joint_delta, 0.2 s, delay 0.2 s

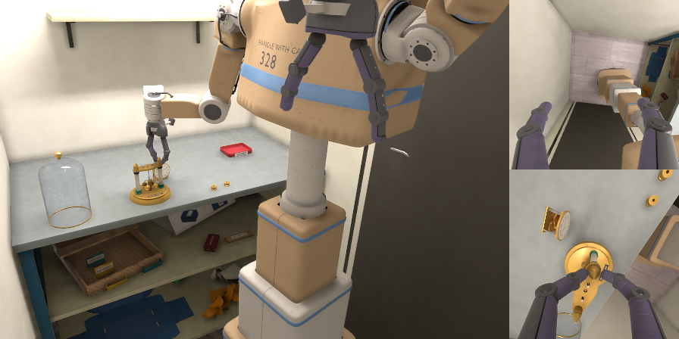R joints -2 15 46 85 69 -103 140, 139 -583 938, 0 1 -100, -26 97 0, 18, tips 0 -17 146, 0 18 147. L joints 149 37 -123 109 -84 44 -119, 332 308 1368, 0 0 -100, 0 -100 0, 126, tips 0 75 146, 0 -74 147. Torso joints 733. Base. Camera 706 600 1507, -59 -68 -43, -76 64 4

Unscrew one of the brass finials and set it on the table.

R500500500500500500500482t500515495i500480493 B500500500
